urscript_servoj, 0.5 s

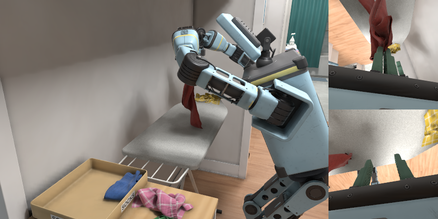R joints 141 57 -86 90 -75 115 -140, 482 -376 1170, 0 0 -100, -7 -100 0, 49. L joints 138 11 -78 82 118 -77 134, 461 -96 1219, 1 -54 -84, 84 -45 29, 4. Torso joints 418. Base. Camera 155 1249 1466, 30 -90 -33, -95 -32 -1
servoj([2.4559, 1.0011, -1.4943, 1.5692, -1.3085, 2.0135, -2.4351]) # right
rq_move(142) # right
servoj([2.4154, 0.1975, -1.3609, 1.4234, 2.0630, -1.3421, 2.3375]) # left
rq_move(245) # left
set_torso([0.418])
set_base([0.000, 0.000, 0.0000])

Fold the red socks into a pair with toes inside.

servoj([2.4527, 1.0019, -1.4960, 1.5708, -1.3094, 2.0111, -2.4351]) # right
servoj([2.3529, 0.2958, -1.4100, 1.4806, 2.0318, -1.3494, 2.1905]) # left
rq_move(250) # left
set_torso([0.419])
